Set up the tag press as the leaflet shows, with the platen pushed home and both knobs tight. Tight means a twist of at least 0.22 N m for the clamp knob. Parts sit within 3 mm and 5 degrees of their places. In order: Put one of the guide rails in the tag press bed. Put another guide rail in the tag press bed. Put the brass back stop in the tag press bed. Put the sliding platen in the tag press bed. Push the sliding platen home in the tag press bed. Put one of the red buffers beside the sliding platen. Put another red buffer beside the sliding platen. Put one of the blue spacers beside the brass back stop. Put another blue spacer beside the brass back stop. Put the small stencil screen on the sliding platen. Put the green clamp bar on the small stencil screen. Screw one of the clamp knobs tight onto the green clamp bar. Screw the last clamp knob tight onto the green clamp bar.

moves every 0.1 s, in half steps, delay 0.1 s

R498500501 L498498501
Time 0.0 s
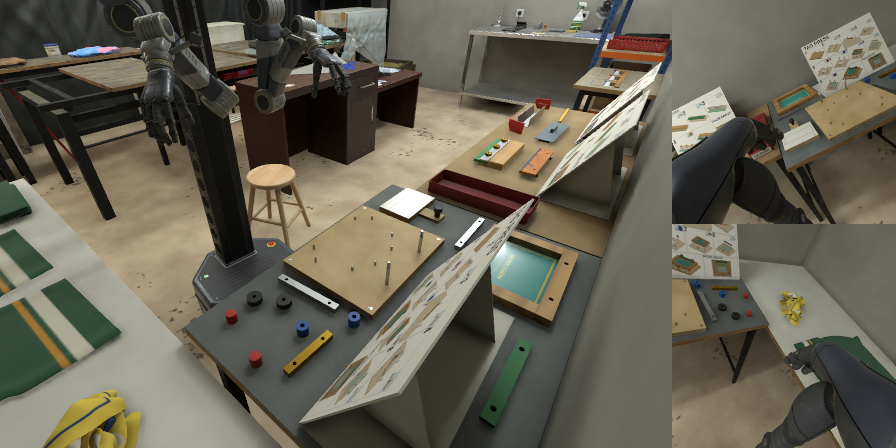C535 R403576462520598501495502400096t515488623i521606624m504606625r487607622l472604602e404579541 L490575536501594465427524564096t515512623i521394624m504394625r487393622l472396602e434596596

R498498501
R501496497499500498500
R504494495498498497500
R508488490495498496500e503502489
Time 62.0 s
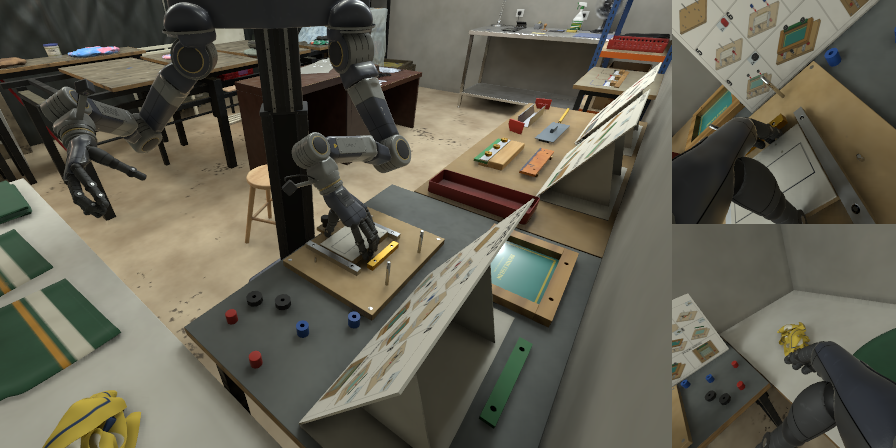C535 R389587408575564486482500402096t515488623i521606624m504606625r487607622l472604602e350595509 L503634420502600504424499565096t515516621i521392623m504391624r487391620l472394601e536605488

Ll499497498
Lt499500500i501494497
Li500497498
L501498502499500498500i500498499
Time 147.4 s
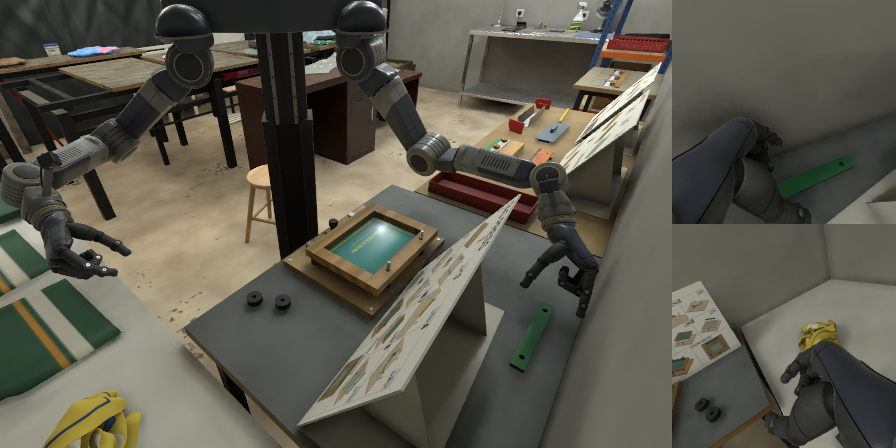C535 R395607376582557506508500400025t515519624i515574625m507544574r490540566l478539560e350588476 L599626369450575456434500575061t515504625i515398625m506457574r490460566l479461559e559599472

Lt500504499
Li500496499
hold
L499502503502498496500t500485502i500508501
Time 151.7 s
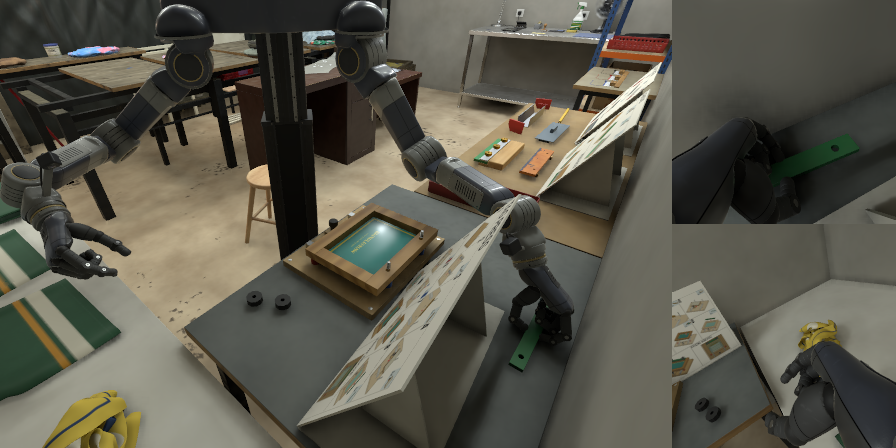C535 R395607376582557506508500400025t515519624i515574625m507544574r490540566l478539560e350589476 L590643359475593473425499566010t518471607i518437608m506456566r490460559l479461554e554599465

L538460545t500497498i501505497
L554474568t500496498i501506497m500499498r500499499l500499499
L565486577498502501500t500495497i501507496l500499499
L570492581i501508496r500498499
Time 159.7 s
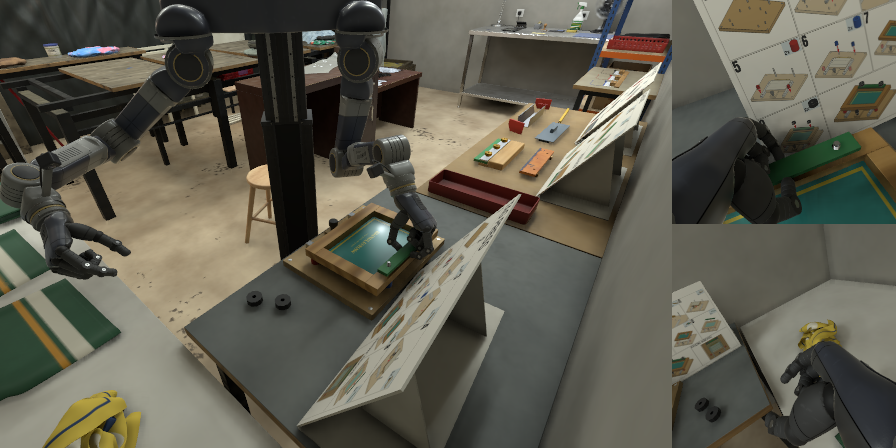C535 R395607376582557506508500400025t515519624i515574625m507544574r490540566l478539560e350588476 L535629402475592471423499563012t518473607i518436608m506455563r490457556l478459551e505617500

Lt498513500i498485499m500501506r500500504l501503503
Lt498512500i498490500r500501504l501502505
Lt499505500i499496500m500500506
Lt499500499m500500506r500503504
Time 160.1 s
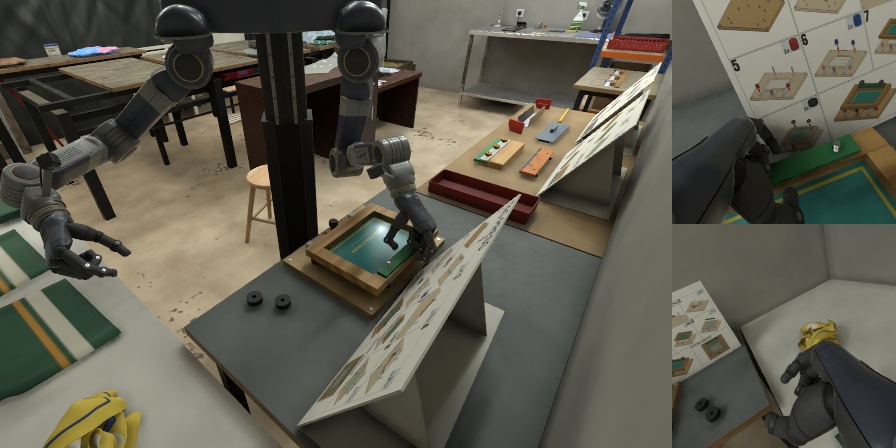C535 R395607376582557506508500400025t515519624i515574625m507544574r490540566l478539560e350588476 L535629402475592471423498563030t517484607i516422607m506457568r490457560l479461554e505617501

Lt499498499r500502504l500499503
Lm500500503r500501504
L504488502r500500502l500500503
L502468503r500500502
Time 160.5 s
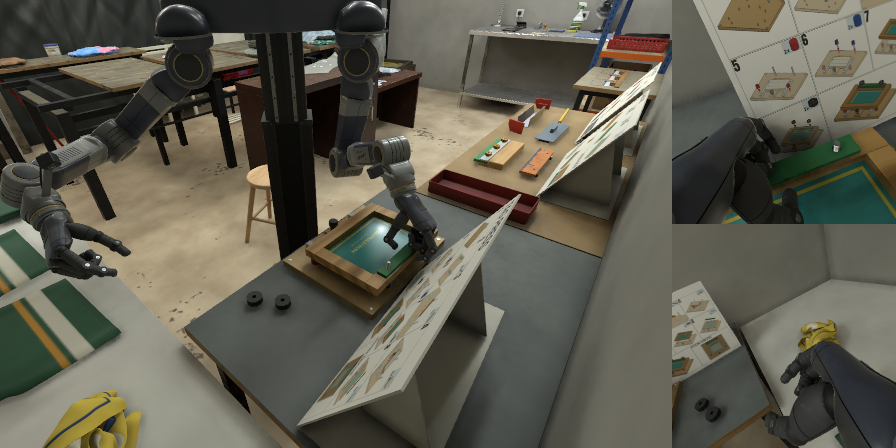C535 R395607376582557506508500400025t515519624i515574625m507544574r490540566l478539560e350588476 L535629402475592471423498563029t516483607i516423608m506457573r490460564l478460558e505617501

L489452497
L468444490
L459450488
L462466488
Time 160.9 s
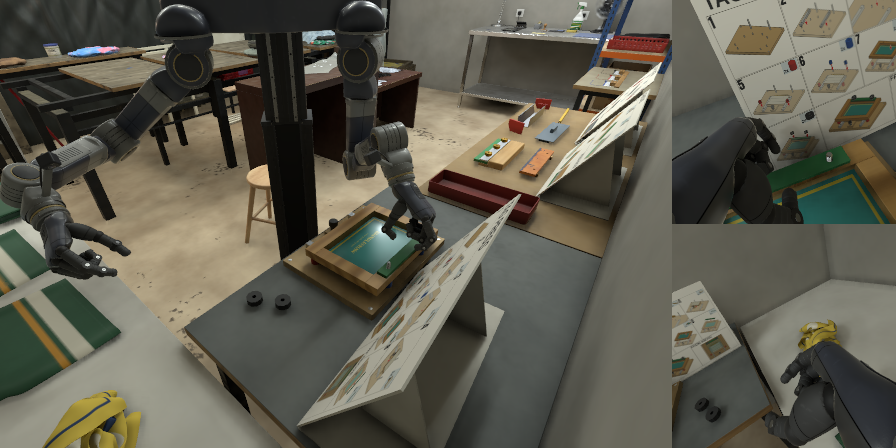C535 R395607376582557506508500400025t515519624i515574625m507544574r490540566l478539560e350588476 L532620401475592471422499563029t516483607i516423608m506457574r490460566l478461559e518618497

L474482493
L487494499
hold
hold
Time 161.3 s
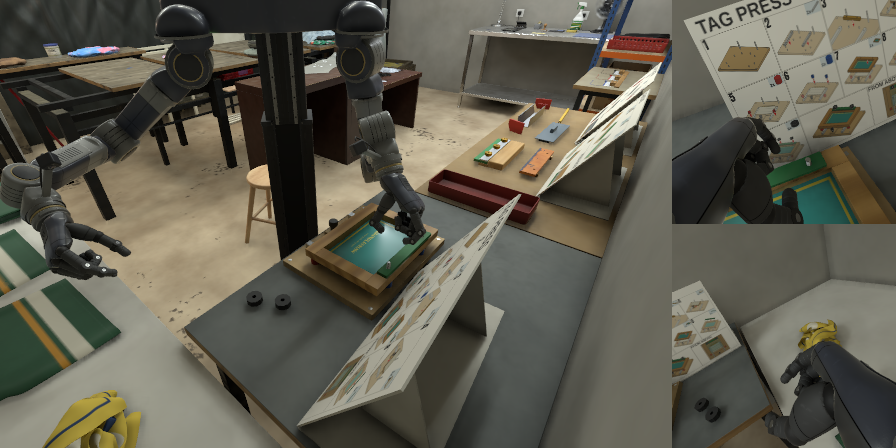C535 R395607376582557506508500400025t515519624i515574625m507544574r490540566l478539560e350588476 L526615399475592471422499563029t516483607i516423608m506457574r490460566l478461559e527617492

hold
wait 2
L503500501
hold
hold
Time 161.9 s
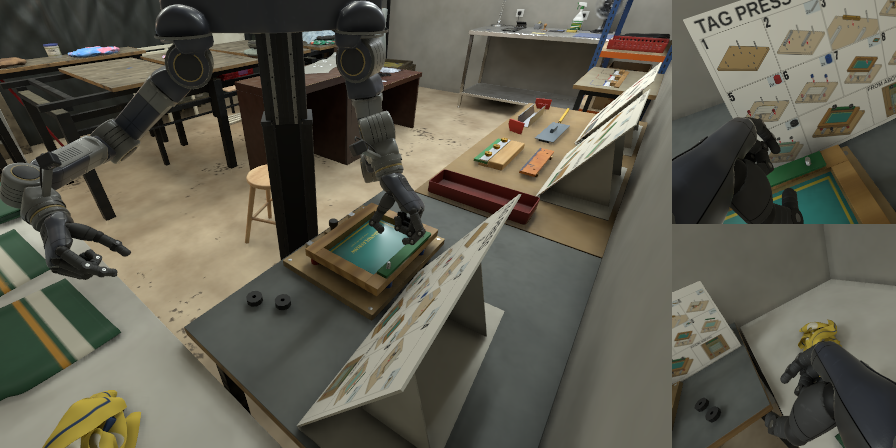C535 R395607376582557506508500400025t515519624i515574625m507544574r490540566l478539560e350588476 L526615399475592471423498563029t516483607i516423608m506457574r490460566l478461559e527617492

hold
Lt501501501i500499502
Lt502505508i499494510
Lt503513515i498483516
Lt497522515i499478513
Lt498523509i501483507
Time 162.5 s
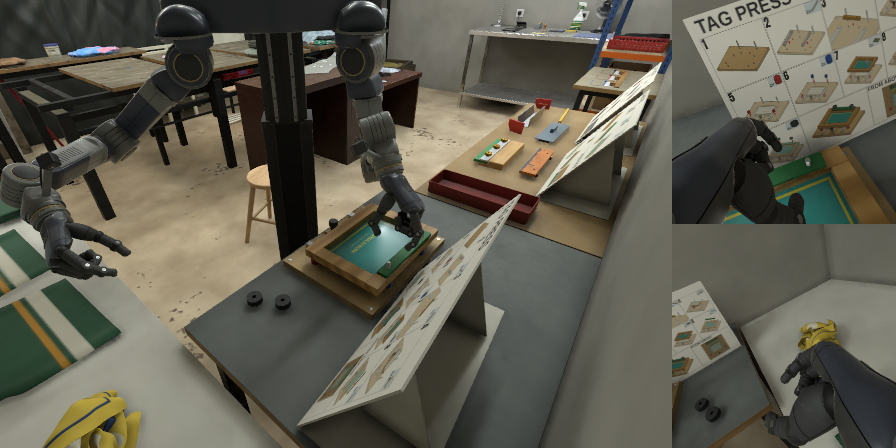C535 R395607376582557506508500400025t515519624i515574625m507544574r490540566l478539560e350588476 L526615399475592471423498563043t518492618i514410622m506457574r490460566l478461559e527617492

Lt499515502
Lt500506500i501495500
Lt500503499i500497499
hold
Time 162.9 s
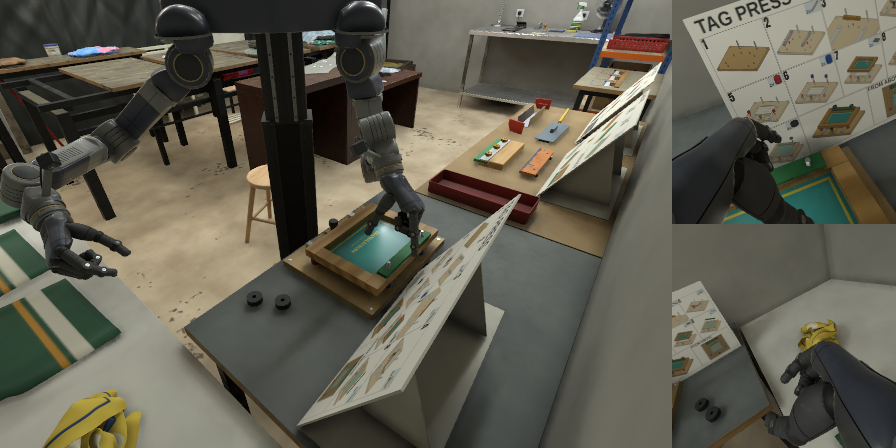C535 R395607376582557506508500400025t515519624i515574625m507544574r490540566l478539560e350588476 L526615399475592471423498563070t516511623i516395624m506457574r490460566l478461559e527617492

Lt499499500i499501500
L493500500502504499500t499487501i499508501
L481502496503510498500t500483501i500512500
L465504489504520495500t500485501i500509500
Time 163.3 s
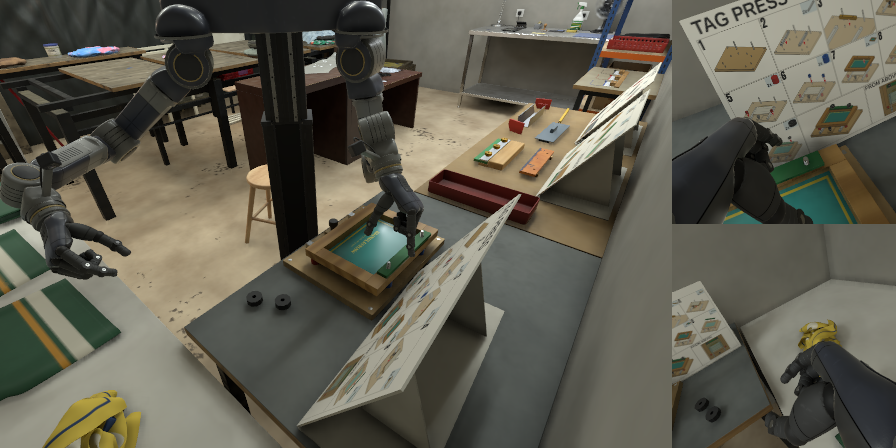C535 R395607376582557506508500400025t515519624i515574625m507544574r490540566l478539560e350588476 L524615399475593473424498565060t515505624i515404626m506457574r490460566l478461559e528616492

L449506482507528493500t500489500e543486464
L440506479508532490500i500507499e550482452
L436506477506534491500t500493500i500502500e542480446
L436506477506534491500t500499500i500501500
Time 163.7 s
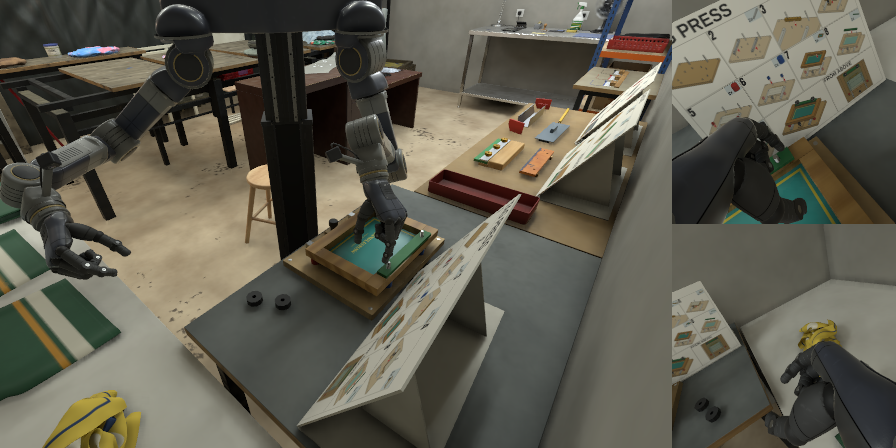C535 R395607376582557506508500400025t515519624i515574625m507544574r490540566l478539560e350588476 L513617395476596483439499579041t515491624i515413626m506457574r490460566l478461559e536614484

L437504478505534490500t500498500i500501500
L435504479505534490500t500494500i500508500m500500499r500500499l501500499
L435506479505534490500t500501500i500502500m500500501r501500500l501500500
L435506479503534489500t500498500i500503500m500500501r501500500
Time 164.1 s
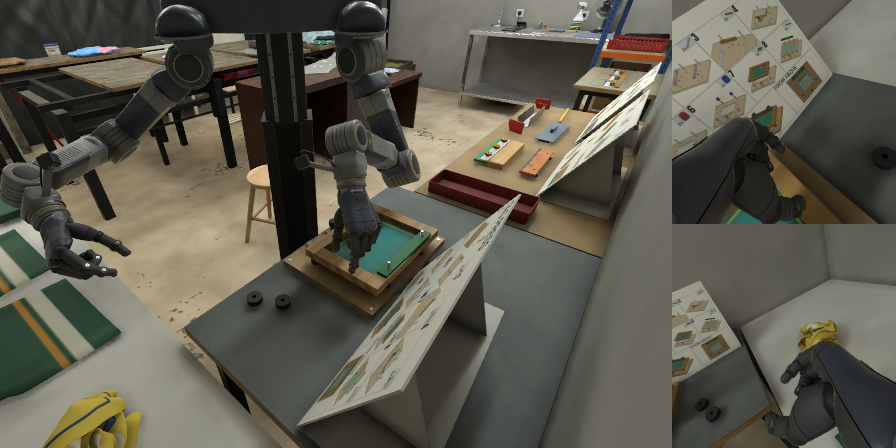C535 R395607376582557506508500400025t515519624i515574625m507544574r490540566l478539560e350589476 L499618390481598494461498592034t515486624i515417626m506457574r490460566l479461559e541609472

L435506479501536487500t500504500i500499500m500500501r500500501e503472444
L435506479501534487500e500470443
L435506479501534490500i500499500e494470445
L433506480501534490500
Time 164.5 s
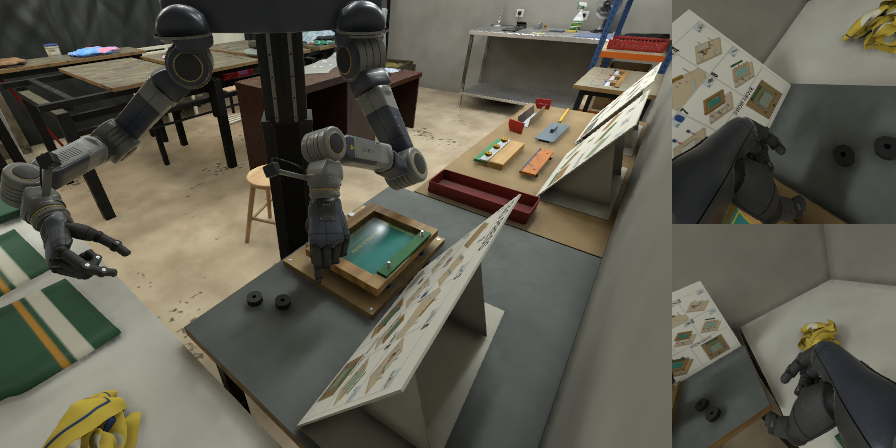C535 R395607376582557506508500400025t515519624i515574625m507544574r490540566l478539560e350588476 L484620385490599500486499599037t515489624i515417626m506457575r490460566l479461559e542603459

L433506480498534489500
L443514484498530489500
L455526488497524492500
L471534492497516495500
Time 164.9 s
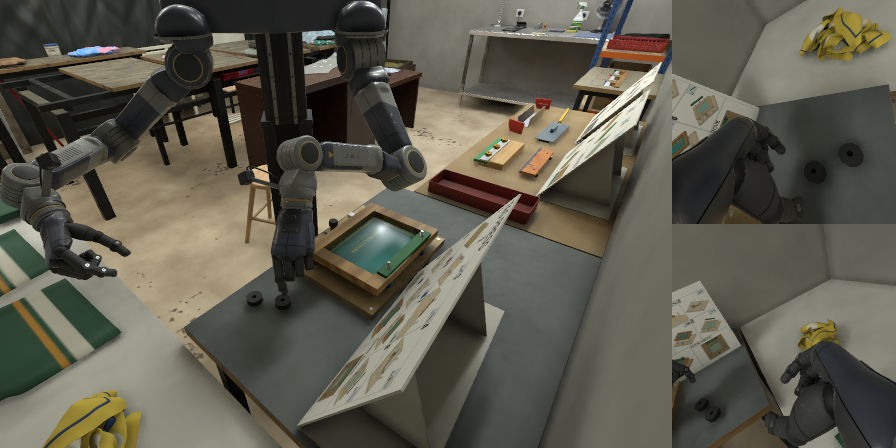C535 R395607376582557506508500400025t515519624i515574625m507544574r490540566l478539560e350589476 L471623381498600501510499599038t515490624i515417626m506457575r490460566l479461559e538598449

L489538497
L499528503
L504512502
hold
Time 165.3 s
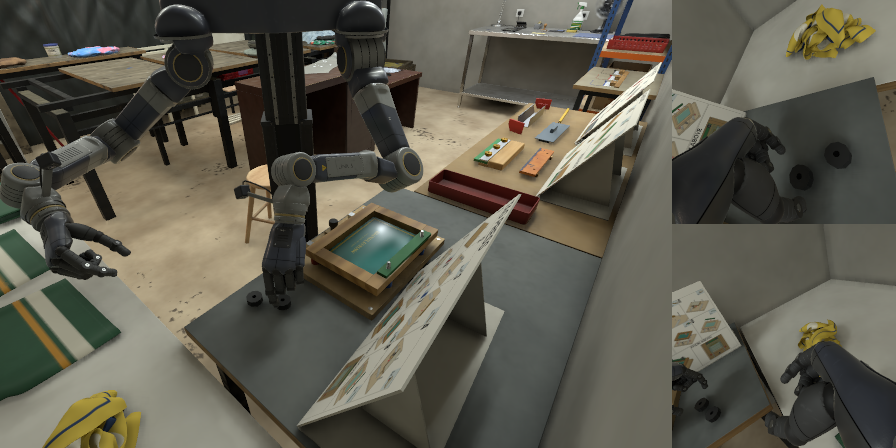C535 R395607376582557506508500400025t515519624i515574625m507544574r490540566l478539560e350589476 L468630380500600500515500599038t515490624i515417626m506457575r490460566l479461559e536599449

hold
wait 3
L501496502
hold
hold
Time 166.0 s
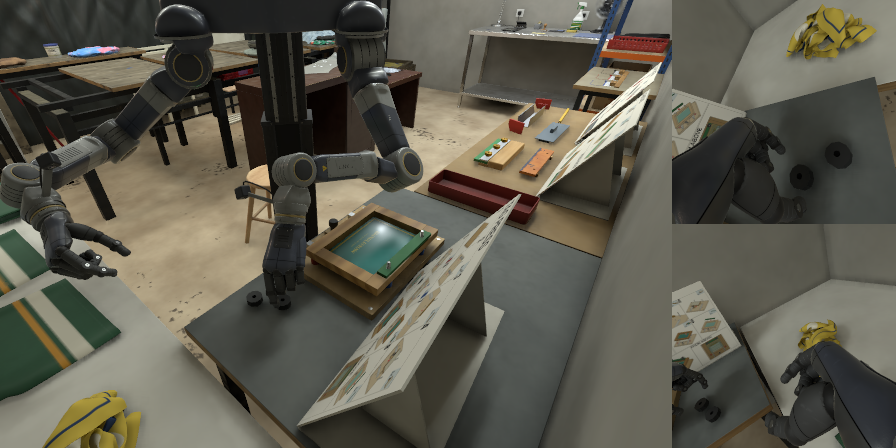C535 R395607376582557506508500400025t515519624i515574625m507544574r490540566l478539560e350589476 L468630379500600500515500599038t515490624i515417626m506457575r490460566l479461559e536599449

L502500503t500499500
L502510503t500495500i500504500
L499520503e504500502
L499526503i500504500
L501526502t500496500i500505500
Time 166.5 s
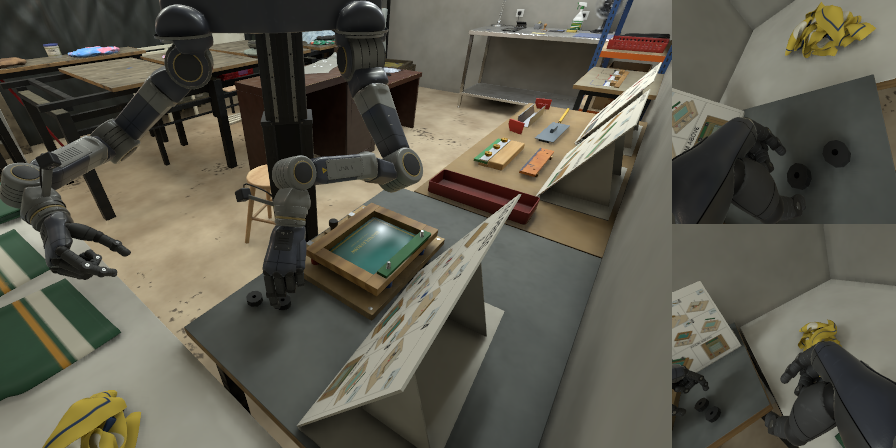C535 R395607376582557506508500400025t515519624i515574625m507544574r490540566l478539560e350588476 L468632380500600500515500599033t515486624i515419626m506457575r490460566l479461559e536599450

L501524502i500505500
L502520503t500496500i500506500
L502512503t500496500i500506500
Lt500496500i500506500
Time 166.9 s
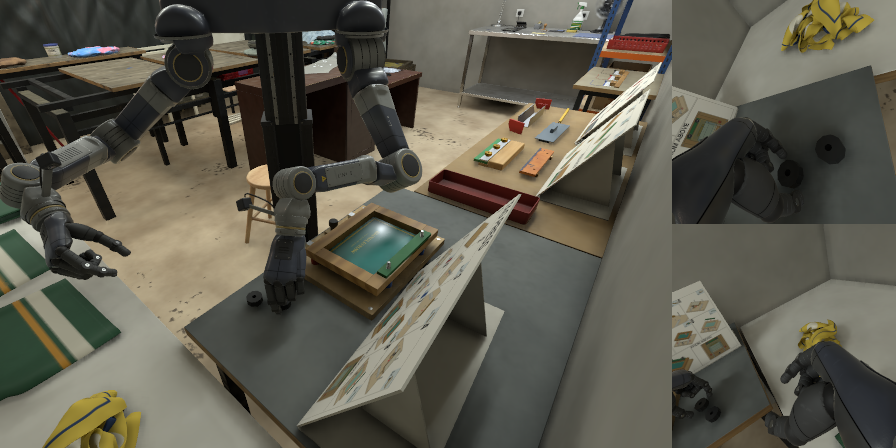C535 R395607376582557506508500400025t515519624i515574625m507544574r490540566l478539560e350588476 L468638380500600500515500599027t515483624i515425626m506457575r490460566l479461559e536601451

Lt500496500i500506500
Lt500496500i500506500
Lt500496500i500506500
Lt500495500i500507500
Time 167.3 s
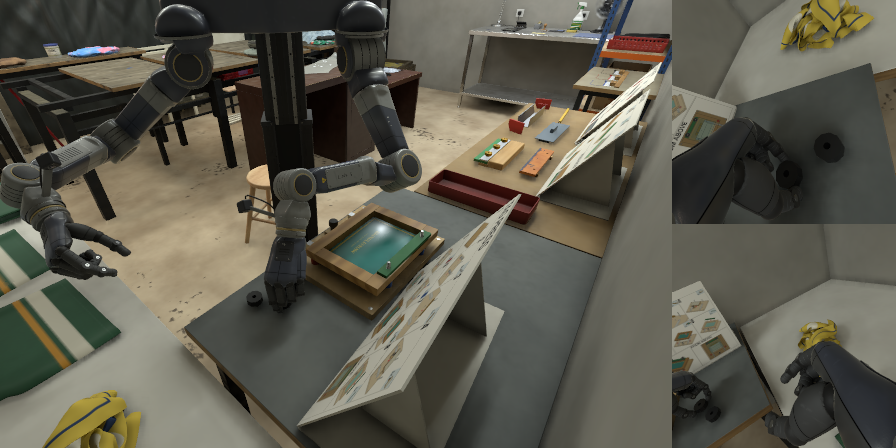C535 R395607376582557506508500400025t515519624i515574625m507544574r490540566l478539560e350588476 L468638380500600500515500599019t515478624i515432626m506457575r490460566l479461559e536601452

Lt500496499i500505498m500500499r500500499
Lt500491498i501510497m500500497r500500497l500500498
Lt501485496i502515495
Li502514496m500500497r500500497l501500497
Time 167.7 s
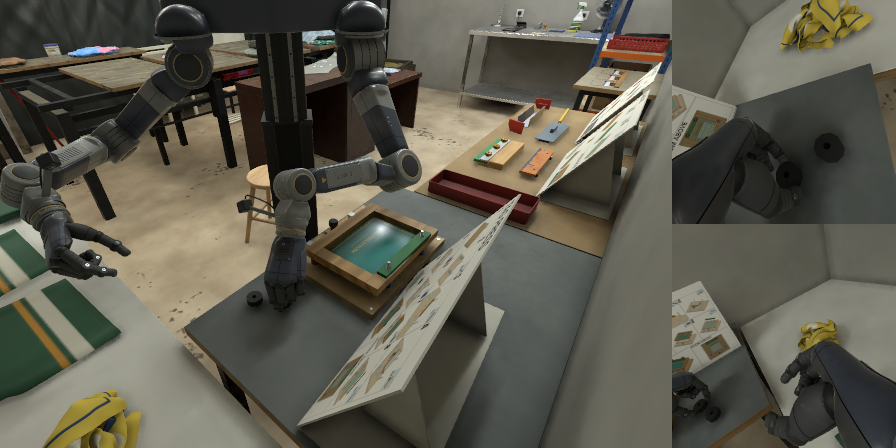C535 R395607376582557506508500400025t515519624i515574625m507544574r490540566l478539560e350588476 L468638380500600500515500599017t515478625i515434625m506457574r490460565l479461559e536601452

Lt501484496i502515496m500500497r500500497
Lm500500497r500500497l501499497
L503496501m500500497r500500497
L503480501
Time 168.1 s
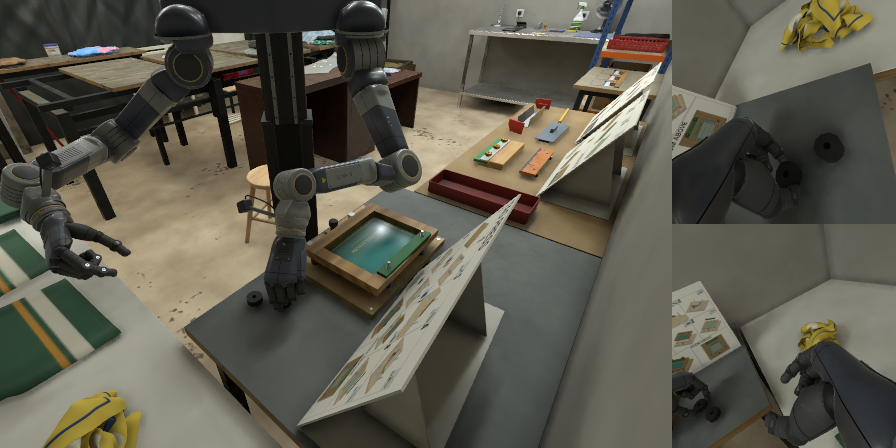C535 R395607376582557506508500400025t515519624i515574625m507544574r490540566l478539560e350588476 L468638380500600500515500599016t515476624i515434626m507456570r490460562l479461556e536601452

L507460503500498500500t502485497m500500497r500500497l500500498
L526446507500490500500
L550444511500482500500m500500497r500499497l500500498
L572454514500474500500e526500515
